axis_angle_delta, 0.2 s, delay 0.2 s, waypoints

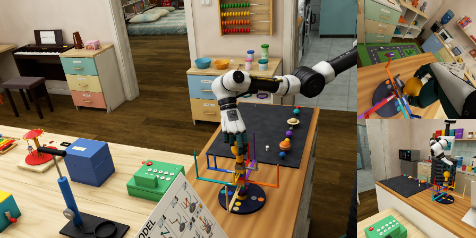R 646 -203 236, 0 0 -100, 30 95 0, 51, tips 15 13 125, 23 79 125, 6 79 126, -10 40 66, -21 40 59. Base. Camera 1170 646 894, -31 -83 -46, -90 41 -13

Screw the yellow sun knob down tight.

position: -0.1 0.0 0.0; rotation: 0.00 0.00 -1.00 25.0; gripper: 3.2; thumb: 0.1 2.2 -0.3; index: -0.1 -1.0 -0.1; middle: 0.0 -1.0 -0.2; ring: 0.0 0.0 -0.3; little: 0.0 0.0 -0.3
base: 0.0 0.0 0.0
